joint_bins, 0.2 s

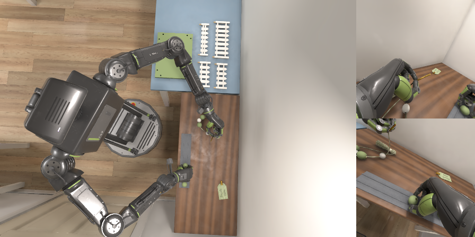R joints 83 26 -119 88 47 -25 75, 521 -24 28, -10 23 -97, 91 42 0, 14, tips 14 26 124, 15 66 126, 7 44 71, -9 40 63, -21 39 57. L joints 47 56 -73 88 30 3 94, 578 193 111, 26 -80 -55, -96 -16 -23, 0, tips 17 -38 106, 19 -51 108, 7 -45 63, -10 -43 56, -22 -42 51. Torso joints 461. Base. Camera 415 82 1263, -5 10 -99, 89 46 0

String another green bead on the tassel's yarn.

128 128 128 128 128 128 128 1 128 128 128 128 128 128 128 128 126 128 128 127 128 128 128 128 128 128 128 128 128 128 0 128 128 128 128 128 128 128 128 128 128 128 128 128 128 128 128 128 128 128
